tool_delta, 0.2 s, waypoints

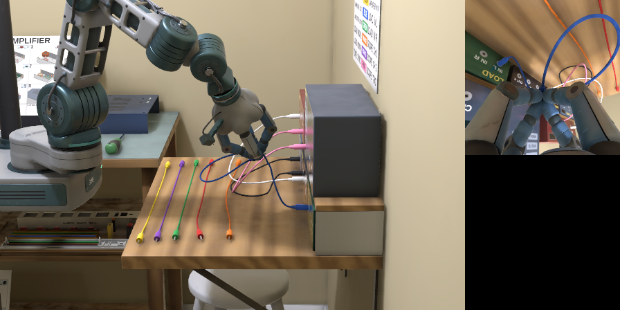R 42 456 1562, 35 82 44, -18 -41 90, 3, tips 0 -14 155, 13 0 155, 0 8 153, -9 0 153. Base. Camera 604, 0 29 96, 100 2 0

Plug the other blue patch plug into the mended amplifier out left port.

R491516512516489529497t500522486i467500475m500472478r529500477 B500500500
